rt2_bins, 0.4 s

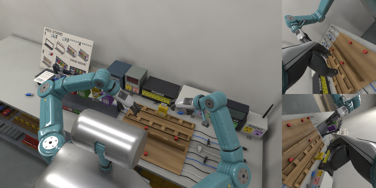R 553 -114 232, 39 10 -92, -11 99 7, 56, tips 15 11 124, 21 82 126, 4 82 125. L 451 116 201, 28 -3 -96, -5 100 -5, 56, tips 15 -11 124, 21 -82 125, 4 -82 126. Base. Camera -107 -214 948, 64 31 -70, 47 -88 5

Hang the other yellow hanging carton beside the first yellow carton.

0 147 156 114 128 128 128 104 128 128 128 128 128 128 128 128 128 128 128 128 128 128 128 106 128 128 128 128 128 128 128 128 128 128 128 128
